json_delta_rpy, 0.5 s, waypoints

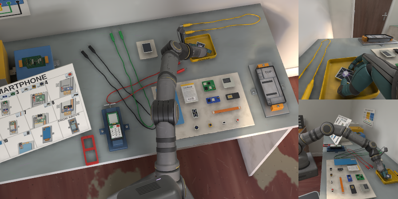R 530 -437 9, 49 -46 -74, -72 -69 -5, 20, tips 14 17 91, 14 60 92, 5 37 56. Camera -240 351 1753, 34 -25 -90, -49 -87 6

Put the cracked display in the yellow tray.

{"arm": {"position": {"x": 0.3, "y": 0.0, "z": -3.5}, "grip": 0.19, "thumb": {"thumb_x": -0.3, "thumb_y": 1.8, "thumb_z": -1.1}, "index": {"index_x": 0.6, "index_y": -4.2, "index_z": -1.6}, "middle": {"middle_x": 0.0, "middle_y": 0.0, "middle_z": -0.3}}}
